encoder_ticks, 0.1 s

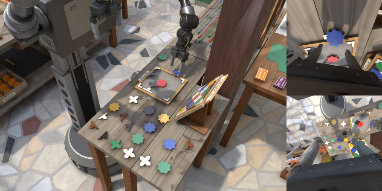R joints 138 11 -86 124 -69 45 -146, 312 -45 1332, 0 0 -100, 0 100 0, 110. L joints 69 66 -106 105 -47 -4 15, 390 393 873, 2 -28 -96, 95 -30 10, 73. Torso joints 865. Base. Camera 944 -603 1879, -42 51 -75, 78 63 0
3616,2174,1074,3462,1261,2562,386,110,2829,2801,839,3245,1515,1998,2219,73,865,0,0,2048

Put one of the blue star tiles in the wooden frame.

3616,2175,1074,3463,1261,2562,386,110,2808,2814,843,3181,1555,2081,2157,73,865,0,0,2048
